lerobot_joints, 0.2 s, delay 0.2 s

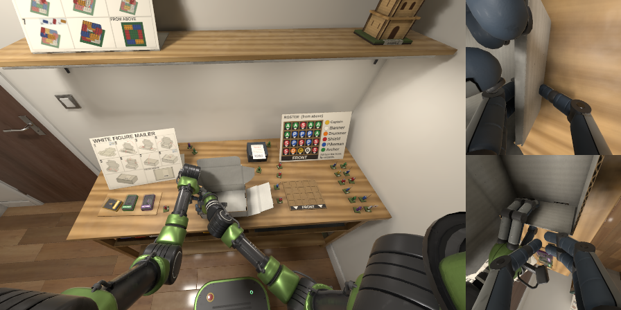R joints -43 -6 101 -43 -34 -106, 487 116 105, 40 46 -79, -90 6 -42, 3, tips 0 -11 145, 12 10 146, -12 10 147. L joints -10 16 76 -18 -97 -86, 546 117 24, -8 -37 -93, 5 93 -37, 3, tips 0 0 142, 12 -19 146, -12 -19 146. Torso joints 712. Base. Head -5 50. Camera 111 -6 894, 64 -6 -77, -10 -100 0
{"right_j1.pos": -43.4, "right_j2.pos": -5.7, "right_j3.pos": 101.1, "right_j4.pos": -43.0, "right_j5.pos": -34.1, "right_j6.pos": -105.8, "right_grip.pos": 3, "right_thumb_x.pos": 0.0, "right_thumb_y.pos": -10.9, "right_thumb_z.pos": 145.4, "right_index_x.pos": 11.5, "right_index_y.pos": 9.9, "right_index_z.pos": 146.4, "right_middle_x.pos": -11.5, "right_middle_y.pos": 9.5, "right_middle_z.pos": 146.6, "left_j1.pos": -10.4, "left_j2.pos": 16.3, "left_j3.pos": 75.6, "left_j4.pos": -17.8, "left_j5.pos": -96.5, "left_j6.pos": -85.6, "left_grip.pos": 2, "left_thumb_x.pos": 0.0, "left_thumb_y.pos": 0.4, "left_thumb_z.pos": 141.9, "left_index_x.pos": 11.5, "left_index_y.pos": -19.3, "left_index_z.pos": 145.7, "left_middle_x.pos": -11.5, "left_middle_y.pos": -19.5, "left_middle_z.pos": 145.5, "t1.pos": 712.3, "forward.pos": 0.0, "left.pos": 0.0, "turn_left.pos": 0.0, "pan.pos": -5.5, "tilt.pos": 49.8}

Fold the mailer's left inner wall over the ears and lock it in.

{"right_j1.pos": -43.7, "right_j2.pos": -5.0, "right_j3.pos": 99.1, "right_j4.pos": -44.5, "right_j5.pos": -33.3, "right_j6.pos": -103.6, "right_grip.pos": 3, "right_thumb_x.pos": 0.0, "right_thumb_y.pos": -11.0, "right_thumb_z.pos": 145.3, "right_index_x.pos": 11.5, "right_index_y.pos": 10.1, "right_index_z.pos": 146.5, "right_middle_x.pos": -11.5, "right_middle_y.pos": 9.9, "right_middle_z.pos": 146.7, "left_j1.pos": -10.2, "left_j2.pos": 16.3, "left_j3.pos": 75.6, "left_j4.pos": -17.6, "left_j5.pos": -96.4, "left_j6.pos": -85.7, "left_grip.pos": 0, "left_thumb_x.pos": 0.0, "left_thumb_y.pos": -15.8, "left_thumb_z.pos": 132.8, "left_index_x.pos": 11.5, "left_index_y.pos": 1.6, "left_index_z.pos": 136.7, "left_middle_x.pos": -11.5, "left_middle_y.pos": 2.2, "left_middle_z.pos": 136.4, "t1.pos": 712.4, "forward.pos": 0.0, "left.pos": 0.1, "turn_left.pos": 0.0, "pan.pos": -5.5, "tilt.pos": 49.8}
